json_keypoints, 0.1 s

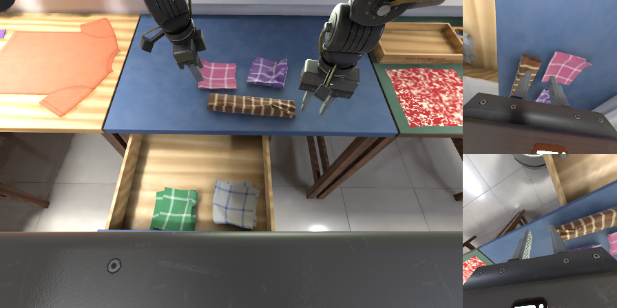R 485 -207 908, 0 0 -100, 25 97 0, 35. L 621 90 905, 11 -20 -97, 99 7 10, 35. Base. Head 0 62. Camera 115 0 1358, 47 0 -88, 0 -100 0
{"right": {"points": [484.6, -207.6, 1028.2, 477.7, -234.0, 908.2, 491.6, -180.8, 908.3]}, "left": {"points": [607.2, 113.5, 1021.9, 648.2, 91.8, 907.8, 593.2, 87.9, 902.3]}, "base": [0.0, 0.0, 0.000], "head": [-0.001, 1.081]}

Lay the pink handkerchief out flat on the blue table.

{"right": {"points": [484.6, -207.5, 1027.3, 477.6, -233.9, 907.2, 491.5, -180.7, 907.3]}, "left": {"points": [613.4, 109.4, 1014.7, 654.4, 87.8, 900.6, 599.4, 83.9, 895.1]}, "head": [-0.004, 1.082]}
